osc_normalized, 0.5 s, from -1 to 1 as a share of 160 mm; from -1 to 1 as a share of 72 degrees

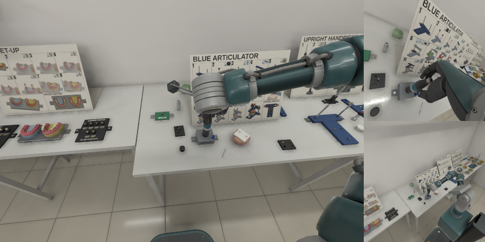R 470 -141 136, 4 -3 -100, 84 -54 4, 27, tips 16 25 124, 23 68 125, 6 67 125, -10 43 56, -22 41 51. Base. Head -6 49. Camera 131 -11 520, 65 -6 -75, -10 -100 0

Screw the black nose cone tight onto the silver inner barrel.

[-0.011, -0.004, -0.004, 0.000, 0.000, 0.704, 0.40, -0.007, -0.001, 0.000, 0.000, 0.006, 0.000, 0.000, 0.010, 0.006, 0.001, -0.008, 0.038, 0.003, -0.009, 0.031, 0.000, 0.000, 0.000, 0.000, 0.000]
